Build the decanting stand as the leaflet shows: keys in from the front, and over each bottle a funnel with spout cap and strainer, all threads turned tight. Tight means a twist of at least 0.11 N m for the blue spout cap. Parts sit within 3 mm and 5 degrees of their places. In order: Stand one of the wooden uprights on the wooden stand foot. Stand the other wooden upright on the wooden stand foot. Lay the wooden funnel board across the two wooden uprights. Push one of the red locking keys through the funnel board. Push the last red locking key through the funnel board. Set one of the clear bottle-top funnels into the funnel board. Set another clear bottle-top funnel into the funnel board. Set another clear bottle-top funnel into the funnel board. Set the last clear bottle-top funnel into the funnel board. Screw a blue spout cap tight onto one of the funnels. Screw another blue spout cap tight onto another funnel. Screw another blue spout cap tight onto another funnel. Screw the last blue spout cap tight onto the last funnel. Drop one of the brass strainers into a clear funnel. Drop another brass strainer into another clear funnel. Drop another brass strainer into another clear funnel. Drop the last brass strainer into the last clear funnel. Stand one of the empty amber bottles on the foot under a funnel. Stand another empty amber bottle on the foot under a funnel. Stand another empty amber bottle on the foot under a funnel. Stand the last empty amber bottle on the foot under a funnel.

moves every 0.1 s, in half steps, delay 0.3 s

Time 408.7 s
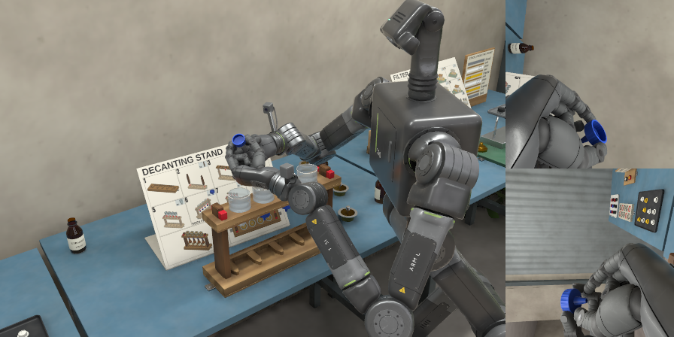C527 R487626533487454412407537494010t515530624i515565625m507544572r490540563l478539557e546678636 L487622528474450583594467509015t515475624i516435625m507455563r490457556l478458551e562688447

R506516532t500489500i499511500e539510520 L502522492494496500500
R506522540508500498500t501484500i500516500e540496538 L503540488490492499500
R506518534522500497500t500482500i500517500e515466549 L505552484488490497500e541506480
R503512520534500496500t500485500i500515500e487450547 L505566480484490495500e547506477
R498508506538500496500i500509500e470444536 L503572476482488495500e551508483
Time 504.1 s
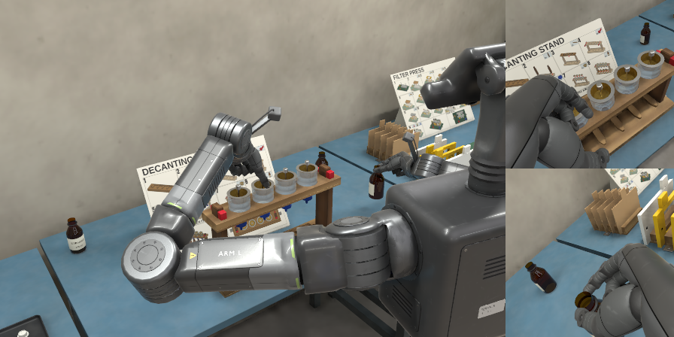C527 R591685609427550546553500584008t514530624i515561625m507544565r490541557l478540552e672663514 L499639514540590514532500405026t515482624i515425626m506457574r490459566l478461559e454630420

R436488402499516502500t503520494r499501499e441536493
R436498402500516500500e432538489
R438508403500516500500e427540485
R436516402500516500500e420542481
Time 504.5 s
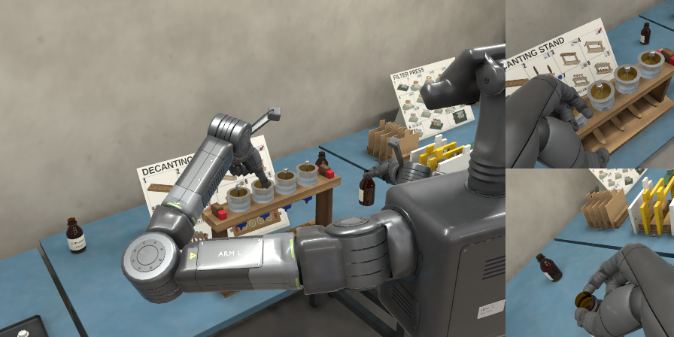C527 R579679590433550555563500578008t515530624i515561625m507545563r490542557l478541551e666670513 L499639514540590514532500405026t515482624i515425626m506457574r490459566l478461559e454630421

R438522405500516500500e415540475
R439524405500516500500
R439522405500516500500e408546447
R434524414500516500500
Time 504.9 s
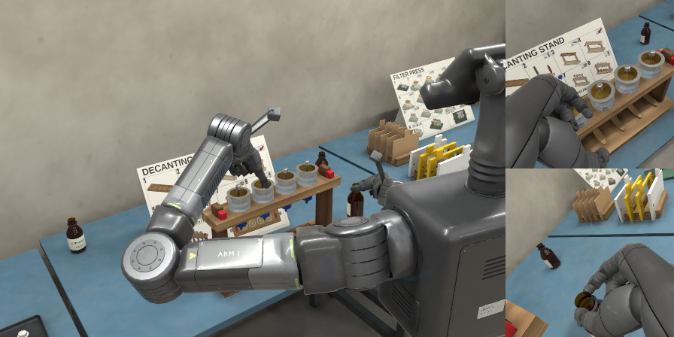C527 R566681571440550562572500570008t515530624i515561625m507545563r489542556l478541551e651678510 L499639514540590514532500405026t515482624i515425626m506457574r490459566l478461559e454630421

R427526430499516502500
R427522473499514502500
R435518524e427480498
R449510556e452462528
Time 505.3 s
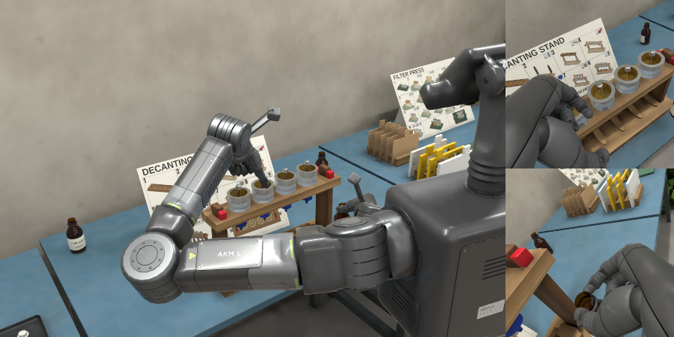C527 R554686552447550569579500561008t515530624i515561625m507545563r489542556l478541551e633686500 L499639514540590514532500405026t515482624i515425626m506457574r490459566l478461559e455630421

R464506555e470458538
R481502538e481468530
Re491484514
hold
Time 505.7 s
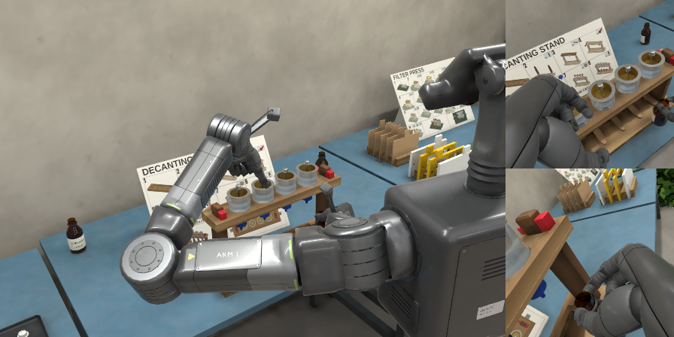C527 R540690553452550572583500555008t515530624i515561625m507545563r489542556l478541551e617683499 L498639514540590514532500405026t515482624i515425626m506457574r490459566l478461559e455630421

hold
R503498499
R501498503
R498500506e495492509
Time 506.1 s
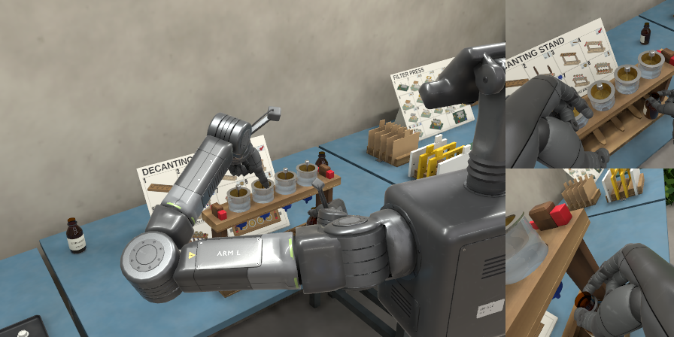C527 R537690558451550572583501556008t515530624i515561625m507545563r489542556l478541551e615679502 L499639514540590514532500405026t515482624i515425626m506457574r490459566l478461559e455630421

R495500509e493486514
R494498513e492482516
R492496516e488482515
R491496520e487480513
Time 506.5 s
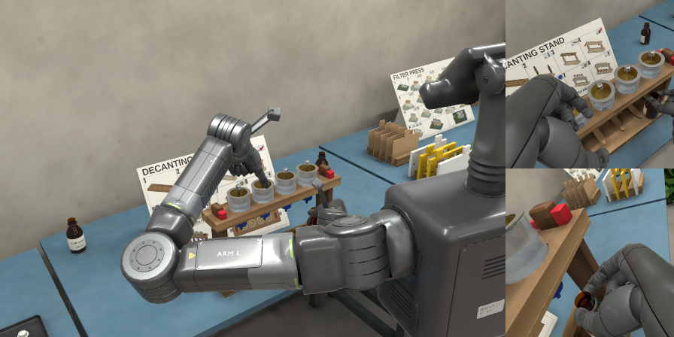C527 R536691559451550572583501556008t515530624i515561625m507545563r489542556l478541551e615679503 L499639514540590514532500405026t515482624i515425626m506457574r490459566l478461559e455630421

R489498520e485480512
R489496520t504520493i503481493e485478512
R490498518e485480512
R493496514e490482511
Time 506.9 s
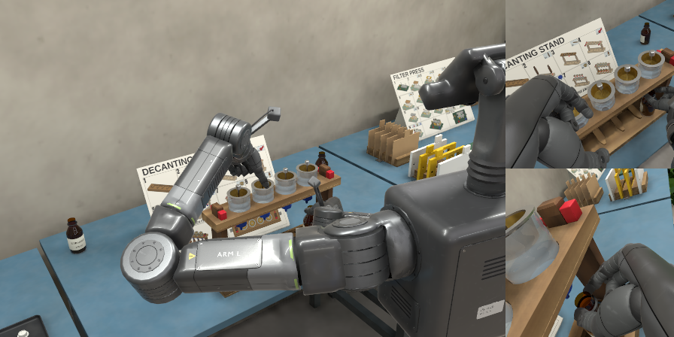C527 R534691562451550572583501556008t515530624i515561625m507545563r489542556l478541551e613675506 L499639514540590514532500405026t515482624i515425626m506457574r490459566l478461559e455630421

R496500505e492486510
R499500502e497488509
R503500499e498492506
hold
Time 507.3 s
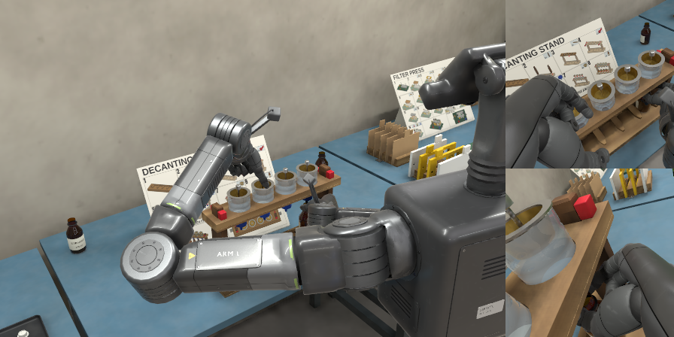C527 R532691566451550572583501556008t516530624i515562625m507545563r489542556l478541551e611671508 L499639514540590514532500405026t515482624i515425626m506457574r490459566l478461559e455630421

hold
hold
R503496499
R503494499t501519494e497488508
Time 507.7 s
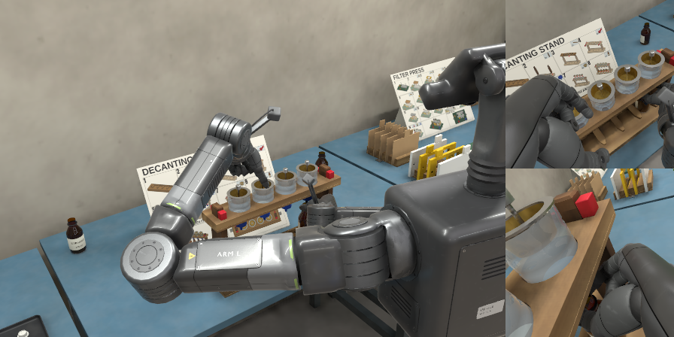C527 R531691566451550572583501556008t516530624i515562625m507545563r489542556l478541551e611669510 L499639514540590514532500405026t515482624i515425626m506457574r490459566l478461559e455630421

R503494497503500499500e499486510
R506496494503500497500e501488511
R508500490e502496505
R507496492
hold
R502498501
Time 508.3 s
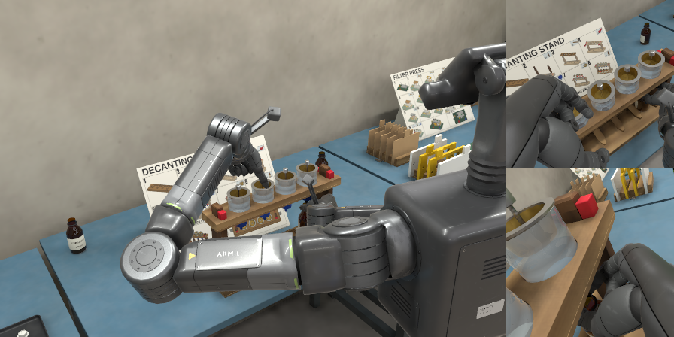C527 R532691566452550572583499556008t516530624i515561625m507545563r489542556l478541551e611668511 L499639514540590514532500405026t515482624i515425626m506457574r490459566l478461559e455630421

R499498504
R499498504
R499498504
R499496504
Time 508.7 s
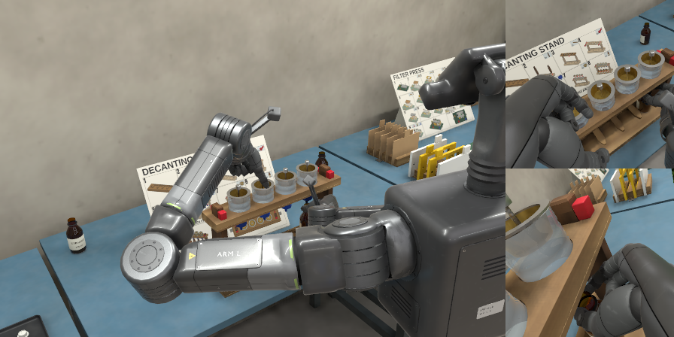C527 R532691565452550572583499556008t515530624i515561625m507545563r489542556l478541551e611667512 L499639514540590514532500405026t515482624i515425626m506457574r490459566l478461559e455630421

hold
R502500501
R503502499
hold
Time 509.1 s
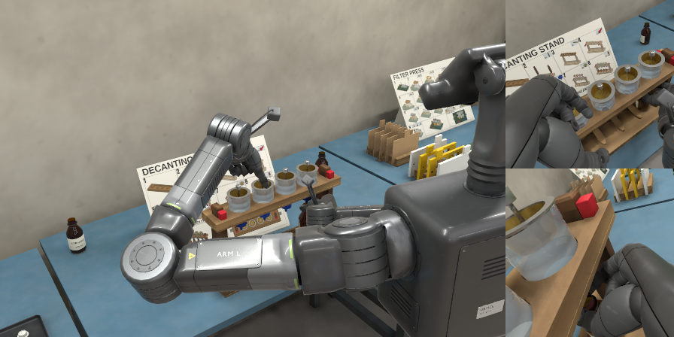C527 R531691566452550572583499556008t515530624i515561625m507545563r489542556l478541551e610667512 L499639514540590514532500405026t515482624i515425626m506457574r490459566l478461559e455630421

hold
R503500499t501510497i502490497
Rt499500500i500499500
Rt500499500i500501500
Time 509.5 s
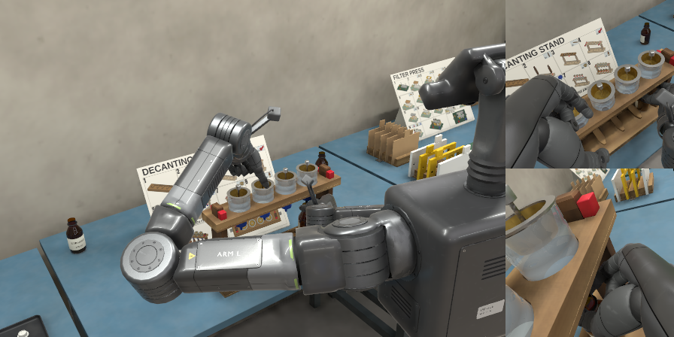C527 R531691566452550572583499556008t515530624i515561625m507545563r489542556l478541551e610667511 L499639514540590514532500405026t515482624i515425626m506457574r490459566l478461559e455630421

Rt500499500i500502500
Rt500498500i500502500
Rt500497500i500502500
Rt500492500i500508500m500499504r500500503l500499502
Rt500494500m500498507r500499504l501498505
Rm500498507r501497504
Rm499500506r500499505
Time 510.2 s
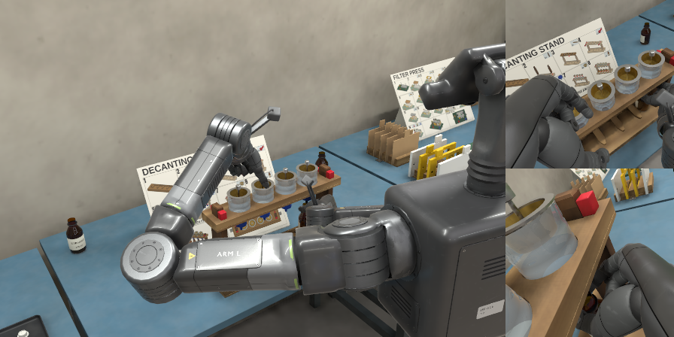C527 R531692566452550572583499556014t515526624i515565625m507545563r489542556l478541551e610667511 L499639514540590514532500405026t515482624i515425626m506457574r490459566l478461559e455630421

R511496487m499501505l500500502
R524496466r500500504l500500502
R544492445r500500502e538536488
R561482432r500500502l501500502e554558472
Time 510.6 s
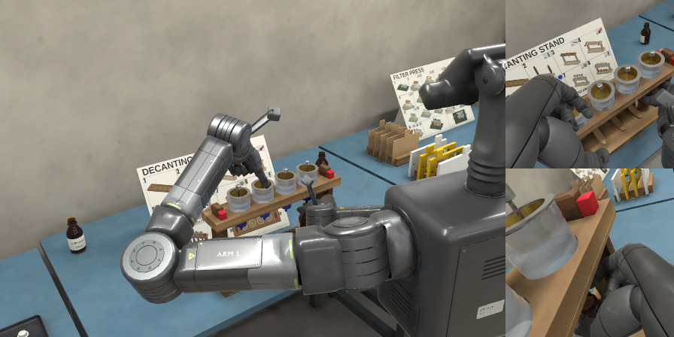C527 R531692566452550572583499556021t515521624i515572625m506543571r490540562l479539556e610667511 L499639514540590514532500405026t515482624i515425626m506457574r490459566l478461559e455630421

R570472433499498496500e556562466
R563466446501492485500r500500501e550548471
R544470464500486475500l500500501e534524486
R517480482500482470500
